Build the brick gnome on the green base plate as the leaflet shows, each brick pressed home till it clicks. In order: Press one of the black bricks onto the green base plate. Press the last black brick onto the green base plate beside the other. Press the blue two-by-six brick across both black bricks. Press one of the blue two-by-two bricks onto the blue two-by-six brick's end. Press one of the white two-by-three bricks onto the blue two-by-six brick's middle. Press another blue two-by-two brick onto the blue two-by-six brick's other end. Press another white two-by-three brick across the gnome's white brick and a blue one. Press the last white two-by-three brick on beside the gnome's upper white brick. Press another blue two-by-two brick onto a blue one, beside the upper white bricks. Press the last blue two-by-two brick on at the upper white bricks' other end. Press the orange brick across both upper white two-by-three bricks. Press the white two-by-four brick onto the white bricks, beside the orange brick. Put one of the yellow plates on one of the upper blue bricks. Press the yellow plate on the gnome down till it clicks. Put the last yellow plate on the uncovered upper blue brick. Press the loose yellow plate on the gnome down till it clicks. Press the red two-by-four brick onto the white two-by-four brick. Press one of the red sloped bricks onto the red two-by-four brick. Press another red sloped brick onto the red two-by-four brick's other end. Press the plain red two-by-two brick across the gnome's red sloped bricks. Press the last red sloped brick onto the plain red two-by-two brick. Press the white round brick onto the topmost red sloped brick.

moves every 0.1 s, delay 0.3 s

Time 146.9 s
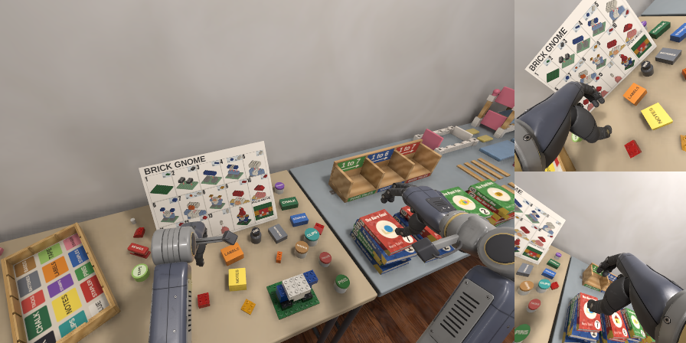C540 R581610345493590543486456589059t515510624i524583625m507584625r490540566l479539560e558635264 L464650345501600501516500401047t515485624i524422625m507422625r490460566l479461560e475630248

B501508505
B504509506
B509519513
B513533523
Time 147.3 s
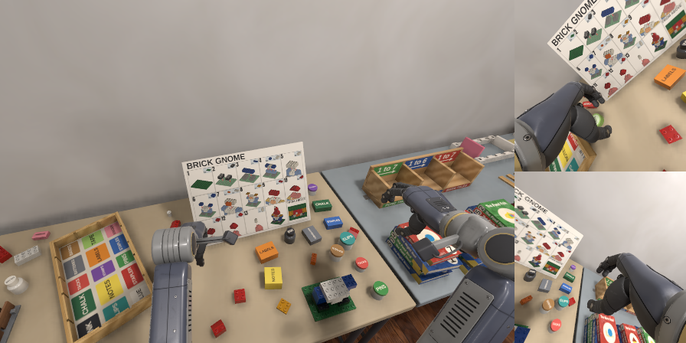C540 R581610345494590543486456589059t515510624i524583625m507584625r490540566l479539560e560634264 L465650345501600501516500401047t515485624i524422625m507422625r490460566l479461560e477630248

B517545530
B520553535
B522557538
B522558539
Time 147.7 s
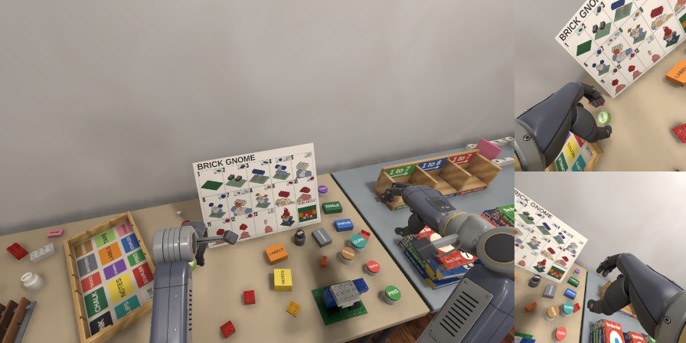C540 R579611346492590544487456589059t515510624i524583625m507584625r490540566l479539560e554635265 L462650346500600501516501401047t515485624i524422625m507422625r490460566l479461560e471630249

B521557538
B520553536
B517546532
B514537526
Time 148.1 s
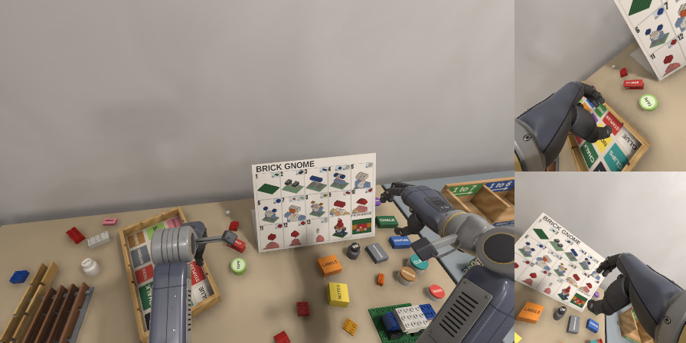C540 R580610345493590543486456589059t515510624i524583625m507584625r490540566l479539560e558634264 L464651345501600500516500401047t515485624i524422625m507422625r490460566l479461560e475630248

B510526518
B506514509
B503506504
B507509507
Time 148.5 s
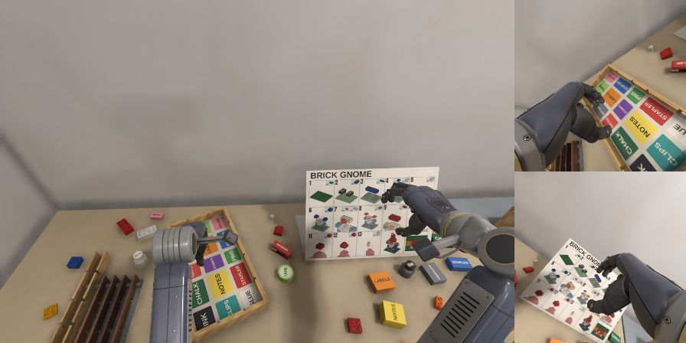C540 R581610345494590543486456589059t515510624i524583625m507584625r490540566l479539560e559634264 L464650345501600500516500401047t515485624i524422625m507422625r490460566l479461560e477630248

B515519515
B522530524
B528540531
B533547535
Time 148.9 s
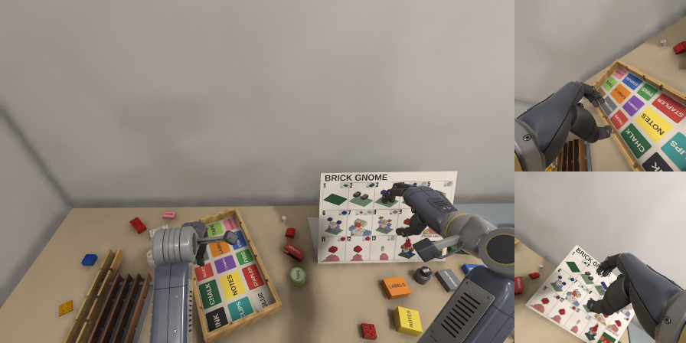C540 R580610345493590544487456589059t515510624i524583625m507584625r490540566l479539560e556635265 L463650346500600501516501401047t515485624i524422625m507422625r490460566l479461560e473630249

B535550537
B535551539
B534550538
B532546535
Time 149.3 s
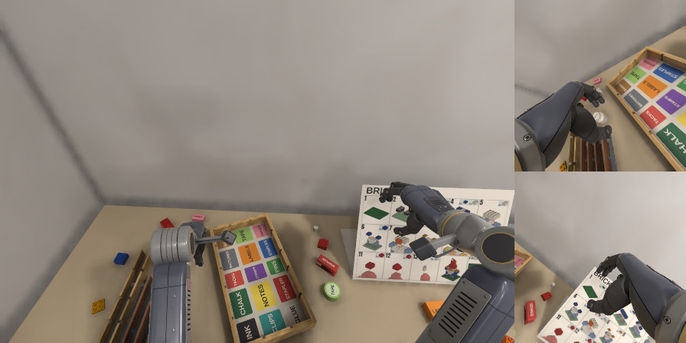C540 R579610345493590543486456589059t515510624i524583625m507584625r490540566l479539560e557635264 L463650345501600501516500401047t515485624i524422625m507422625r490460566l479461560e474630248

B528540531
B523532525
B516522518
B509511509
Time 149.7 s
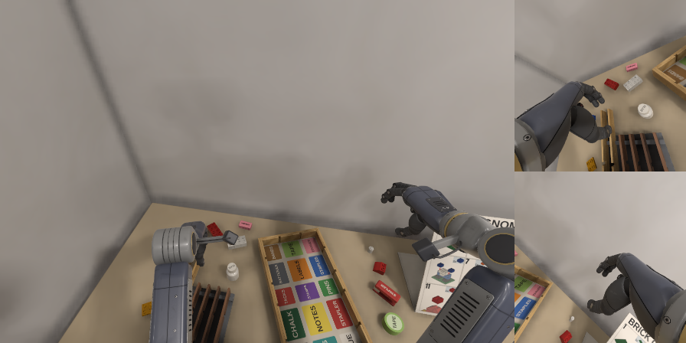C540 R580610345493590543486456589059t515510624i524583625m507584625r490540566l479539560e558634264 L464650345501600500516500401047t515485624i524422625m507422625r490460566l479461560e475630248

hold
hold
hold
hold
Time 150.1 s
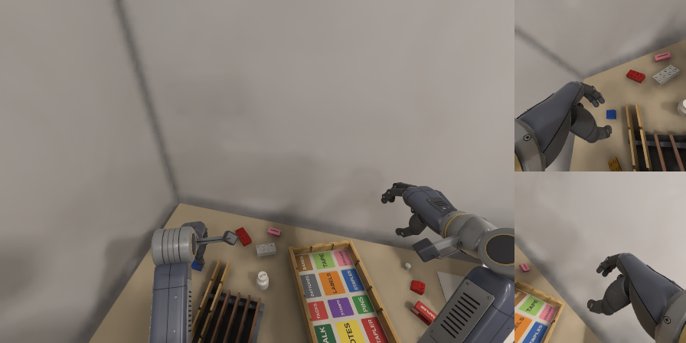C540 R581610345494590543486456589059t515510624i524583625m507584625r490540566l479539560e560634263 L465650345501600500516500401047t515485624i524422625m507422625r490460566l479461560e477630247

hold
hold
hold
hold
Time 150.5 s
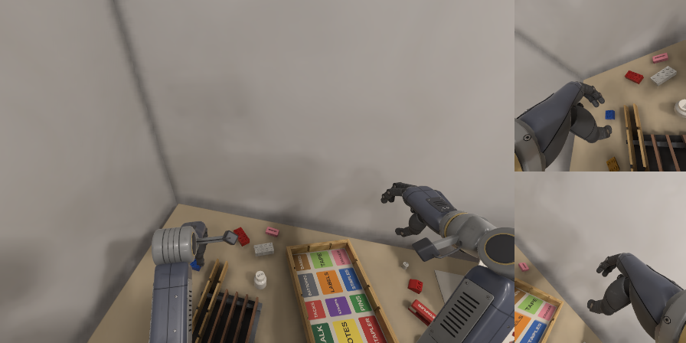C540 R580610345493590544486456589059t515510624i524583625m507584625r490540566l479539560e557635265 L463650345501600501516501401047t515485624i524422625m507422625r490460566l479461560e474630249

hold
hold
L495507505500503500500
L490515511500508500500
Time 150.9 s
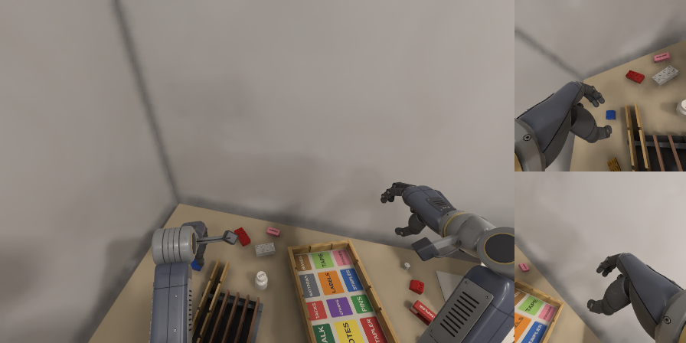C540 R580610345493590543486456589059t515510624i524583625m507584625r490540566l479539560e558635265 L464650345501600501516500401047t515485624i524422625m507422625r490460566l479461560e475630248

L487520513500512500500
L487522512500514500500
L487524510500516500500
L487524510501516500500
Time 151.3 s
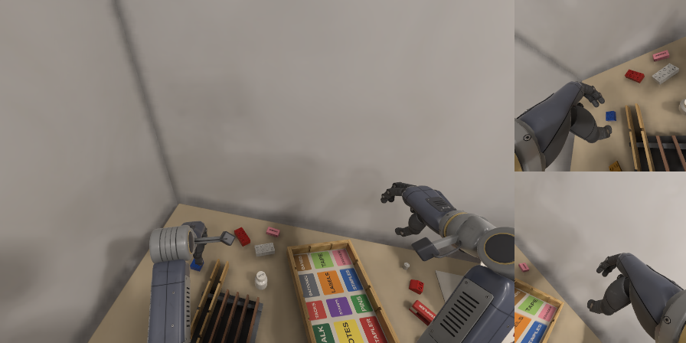C540 R580610345493590544486456589059t515510624i524583625m507584625r490540566l479539560e557635265 L462654348501600500510500401047t515485624i524422625m507422625r490460566l479461560e474630250

L488524509501515500500
L489523508501512500500
L492520505500508500500
L496516502500504500500
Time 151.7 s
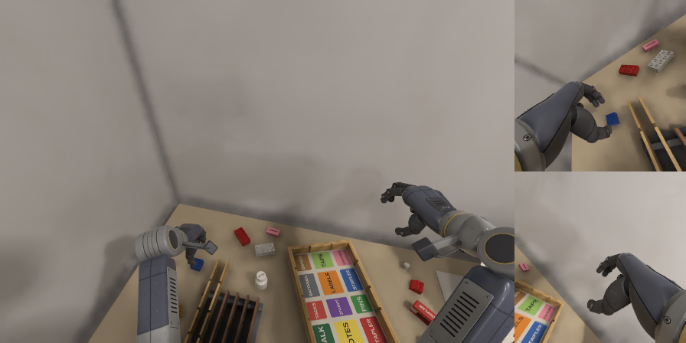C540 R580610345493590543486456589059t515510624i524583625m507584625r490540566l479539560e557635265 L456664353500600500487500401047t515485624i524422625m507422625r490460566l479461560e471629255

L499510500
L500505499
hold
hold
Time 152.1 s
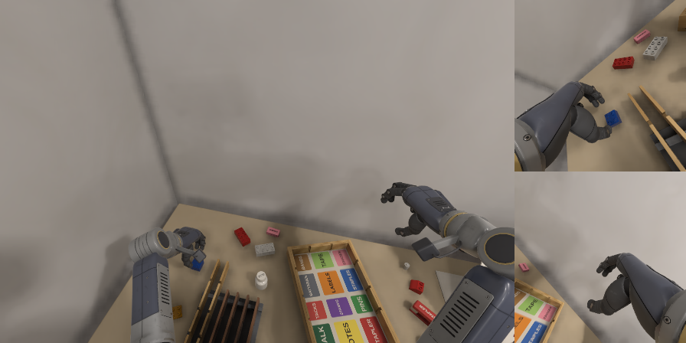C540 R580610345493590543486456589059t515510624i524583625m507584625r490540566l479539560e558635264 L453673356500600500474500403047t515485624i524422625m507422625r490460566l479461560e468629259

L499500499
hold
hold
hold
L500508497500501500500
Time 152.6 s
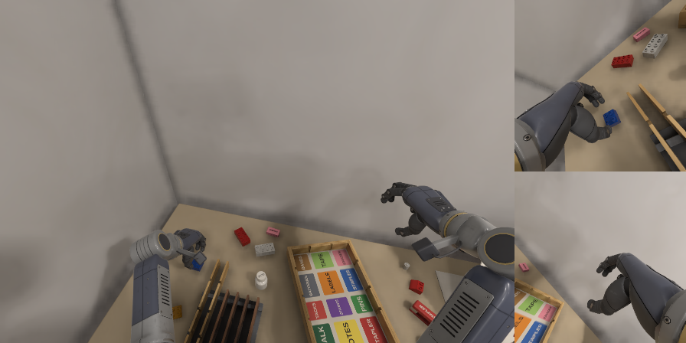C540 R580610345493590543486456589059t515510624i524583625m507584625r490540566l479539560e558635264 L453675356500600500474500403047t515485624i524422625m507422625r490460566l479461560e468629259

L500517496500502501500
L500519497
L500516499501501500500e501500500
L500509499
L500503499
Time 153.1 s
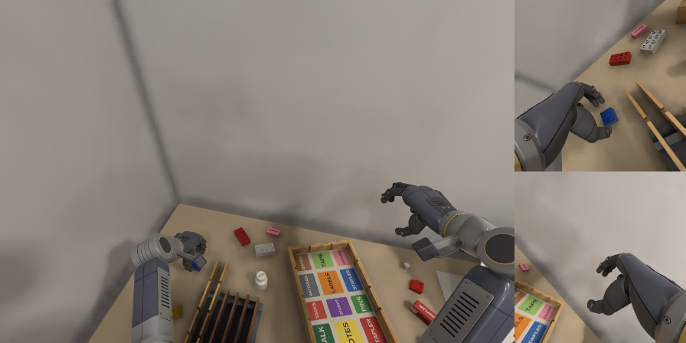C540 R580610345493590543486456589059t515510624i524583625m507584625r490540566l479539560e557635265 L453678355500600500473499404047t515485624i524422625m507422625r490460566l479461560e467629258

hold
hold
Lt500496500i500504500m500504500
Lt500495500i500505500
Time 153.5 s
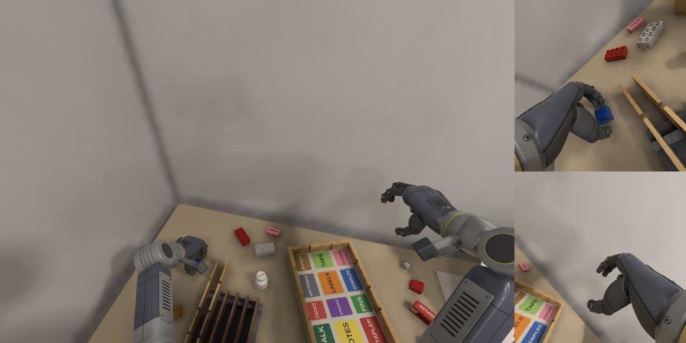C540 R580610345493590543486456589059t515510624i524583625m507584625r490540566l479539560e558634265 L453683355500600500472500404047t515485624i524422625m507422625r490460566l479461560e467630258

Lt500495500i500505500m500504500
L500499499t500496500i500505500m500504500
Lt500496500i500505500m500504500
Lt500496500i500505500m500504500
